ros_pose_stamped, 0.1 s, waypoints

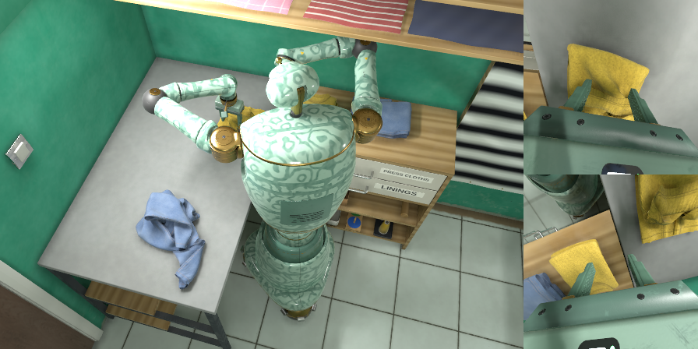R 414 -23 171, 1 1 -100, 51 86 1, 59. L 405 206 82, -1 0 -100, 50 86 -1, 66. Base. Camera -790 221 1501, 54 -6 -84, -15 -99 -2
right_pose: {position: {x: 0.4137, y: -0.0229, z: 0.1711}, orientation: {x: 0.262, y: 0.965, z: 0.005, w: 0.002}}
right_gripper: {position: 0.0592}
left_pose: {position: {x: 0.4046, y: 0.2064, z: 0.0818}, orientation: {x: -0.261, y: -0.965, z: 0.002, w: 0.004}}
left_gripper: {position: 0.0663}
base: {forward: 0.0000, left: 0.0000, turn_left: 0.000}

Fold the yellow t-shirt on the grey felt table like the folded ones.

right_pose: {position: {x: 0.4144, y: -0.0222, z: 0.1704}, orientation: {x: 0.267, y: 0.964, z: 0.003, w: -0.001}}
left_pose: {position: {x: 0.4045, y: 0.2062, z: 0.0788}, orientation: {x: -0.269, y: -0.963, z: 0.002, w: 0.003}}
base: {forward: 0.0001, left: -0.0001, turn_left: 0.000}
